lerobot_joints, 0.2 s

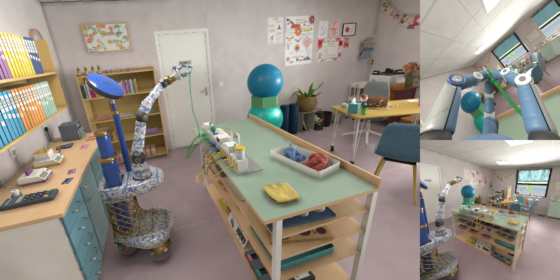R joints 4 10 40 46 102 -31 35, 585 140 1555, 93 0 37, 35 -33 -88, 11, tips 0 -12 145, 13 6 145, -13 6 145. Torso joints 353. Base. Camera 279 -1767 1660, 20 91 -36, 97 -24 -8
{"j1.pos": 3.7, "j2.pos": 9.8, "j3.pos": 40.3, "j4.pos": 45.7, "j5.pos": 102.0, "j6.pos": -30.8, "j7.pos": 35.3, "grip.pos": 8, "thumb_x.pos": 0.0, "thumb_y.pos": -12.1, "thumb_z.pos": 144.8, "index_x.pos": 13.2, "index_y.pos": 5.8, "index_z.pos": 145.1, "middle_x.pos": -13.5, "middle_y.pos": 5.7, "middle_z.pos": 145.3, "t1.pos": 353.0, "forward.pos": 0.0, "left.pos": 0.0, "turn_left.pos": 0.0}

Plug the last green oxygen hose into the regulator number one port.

{"j1.pos": 3.8, "j2.pos": 9.8, "j3.pos": 40.3, "j4.pos": 45.7, "j5.pos": 102.2, "j6.pos": -30.8, "j7.pos": 35.2, "grip.pos": 0, "thumb_x.pos": 0.0, "thumb_y.pos": -12.1, "thumb_z.pos": 144.9, "index_x.pos": 3.3, "index_y.pos": 4.0, "index_z.pos": 140.3, "middle_x.pos": -3.6, "middle_y.pos": 4.2, "middle_z.pos": 140.7, "t1.pos": 353.0, "forward.pos": -1.1, "left.pos": 18.3, "turn_left.pos": 0.0}
